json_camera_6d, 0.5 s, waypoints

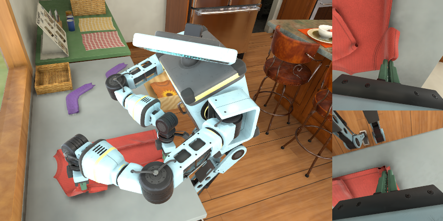R -3 217 1138, -3 80 59, 33 57 -75, 4. L -318 290 968, -7 80 60, 32 58 -74, 4. Base. Camera 1741, 5 -75 -65
{"right": {"position": [-0.003, 0.217, 1.138], "rotation": [0.944, -0.172, 0.282, 0.329, 0.569, -0.754], "gripper": 0.004}, "left": {"position": [-0.318, 0.290, 0.968], "rotation": [0.943, -0.140, 0.301, 0.324, 0.584, -0.744], "gripper": 0.004}, "base": [0.000, 0.000, 0.000]}

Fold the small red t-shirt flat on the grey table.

{"right": {"position": [-0.007, 0.198, 1.141], "rotation": [0.944, -0.171, 0.282, 0.330, 0.475, -0.816], "gripper": 0.001}, "left": {"position": [-0.330, 0.236, 0.978], "rotation": [0.942, -0.084, 0.324, 0.318, 0.524, -0.790], "gripper": 0.000}, "base": [0.000, 0.000, 0.000]}
